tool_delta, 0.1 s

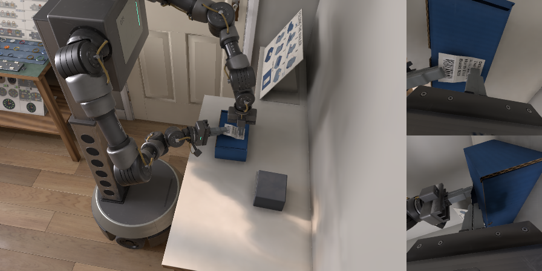R 85 1066 941, 95 13 28, -14 99 1, 0. L 157 1070 937, 3 100 -1, 99 -3 -16, 0. Base. Camera 1156, 0 76 65, 100 0 0

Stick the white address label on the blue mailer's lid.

R501500500500500500499 L500500507500500500501 B500500500
